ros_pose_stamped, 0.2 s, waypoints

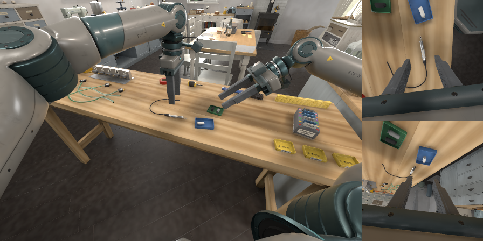R 470 -370 125, 33 69 -64, -90 43 0, 50. L 591 -220 112, 0 -1 -100, -76 65 -1, 59. Camera 131 -39 419, 68 -31 -66, -42 -91 0
right_pose: {position: {x: 0.4703, y: -0.3700, z: 0.1246}, orientation: {x: -0.485, y: 0.765, z: 0.226, w: 0.357}}
right_gripper: {position: 0.0497}
left_pose: {position: {x: 0.5915, y: -0.2196, z: 0.1122}, orientation: {x: -0.420, y: 0.907, z: -0.003, w: 0.001}}
left_gripper: {position: 0.0592}

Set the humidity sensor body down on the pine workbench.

left_pose: {position: {x: 0.5921, y: -0.2193, z: 0.1140}, orientation: {x: -0.420, y: 0.907, z: -0.002, w: 0.000}}
